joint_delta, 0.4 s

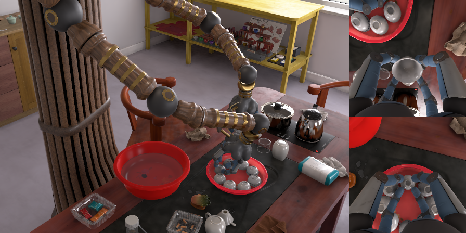R joints 3 52 -77 46 74 -92 -1, 615 35 41, -46 2 -89, 65 68 -33, 37, tips 0 -28 179, 28 0 179, 0 28 179, -28 0 179. L joints 54 62 -107 97 60 -78 78, 629 249 101, 0 0 -100, -89 -46 0, 66, tips 0 40 178, 41 0 178, 0 -45 178, -43 0 179. Torso joints 479. Base. Camera 966 -1289 1108, -34 78 -52, 91 41 2

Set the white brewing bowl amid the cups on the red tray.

R610488478659468456554499t500500500i500500500m500500500r500500500 L413497538425515499494485t500491497i487499495m500514495r515501495 B500500500
